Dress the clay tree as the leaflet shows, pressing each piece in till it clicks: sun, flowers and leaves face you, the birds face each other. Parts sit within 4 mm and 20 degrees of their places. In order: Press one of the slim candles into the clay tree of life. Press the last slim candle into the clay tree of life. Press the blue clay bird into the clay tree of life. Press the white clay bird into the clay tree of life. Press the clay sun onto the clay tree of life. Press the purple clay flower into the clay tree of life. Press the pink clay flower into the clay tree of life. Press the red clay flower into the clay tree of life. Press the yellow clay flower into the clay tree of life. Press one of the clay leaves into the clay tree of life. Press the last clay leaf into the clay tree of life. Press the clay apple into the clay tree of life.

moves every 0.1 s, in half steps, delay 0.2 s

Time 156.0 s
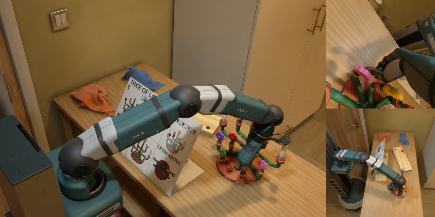C537 R576737472508595529425525439006t515536624i521557625m504557625e514645449

hold
R501506498
R501512498
R503514499
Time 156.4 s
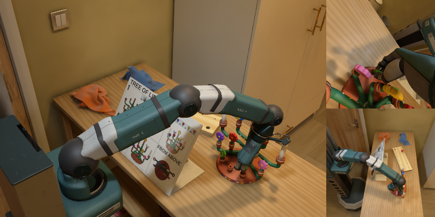C537 R577737472508595529425525439006t515535624i521557625m504557625e514645449

R502512501
hold
hold
R503500502
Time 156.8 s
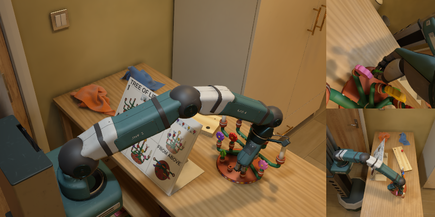C537 R576738472508595529425525439006t515535624i521556624m504556625e514646449

R502494501
R502494501
hold
hold
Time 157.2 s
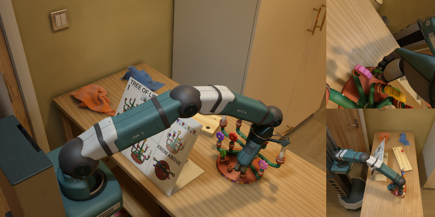C537 R576738472508595529425525439006t515536624i521557625m504557625e514645449

R503494499t500506499i499497499m500497499
R502492497t500499500i500499500m500499500
R504488486500502500500t500498500i500502500m500502500
R503484472500506500500t500496500i500504500m500504500
R503474453500508500500t500490500i500511500m500512500
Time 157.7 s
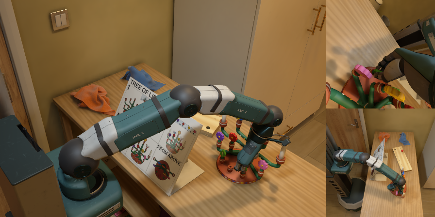C537 R576737472508595529425525439009t515535625i521558625m504558626e514645449

R500462442503506499500t500479499i500520500m500516499
R488440451508494495500t500483499m500517499
R474424470513480494500t500490500
R460422508516466493500i500503500
